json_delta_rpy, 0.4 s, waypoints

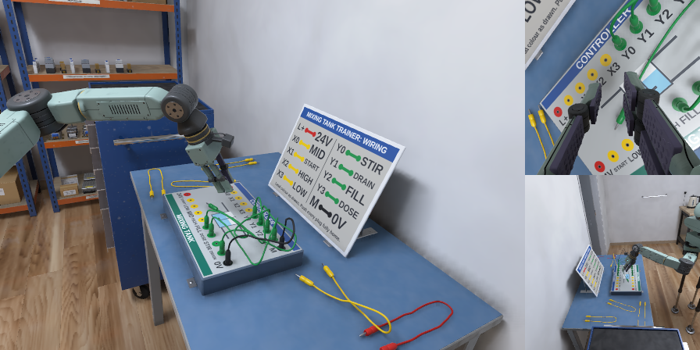R 810 -95 151, 42 -19 -89, -85 -43 -31, 25. Base. Camera 281 -705 560, 67 61 -43, 69 -72 6

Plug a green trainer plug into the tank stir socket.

{"arm": {"position": {"x": -4.7, "y": 22.9, "z": -3.7}, "rotation": {"roll": 20.5, "pitch": 20.6, "yaw": -8.3}}, "base": {"forward": 0.3, "left": 0.1, "turn_left": 0.0}}
